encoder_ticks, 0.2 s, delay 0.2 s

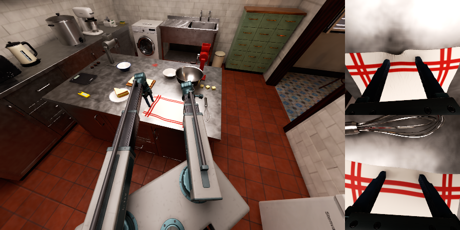R joints 28 47 62 -16 -96 -72, 447 -456 21, -21 -20 -96, -68 73 0, 72. L joints -28 169 206 10 -94 -110, 705 -217 15, -13 -12 -98, 67 -74 0, 55. Torso joints 658. Camera 24 -38 703, 55 -31 -78, -49 -87 0
2367,47,62,1866,961,1233,72,1735,169,206,2159,984,799,55,658

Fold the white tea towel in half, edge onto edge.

2380,46,60,1890,973,1223,72,1745,171,208,2189,973,790,38,658
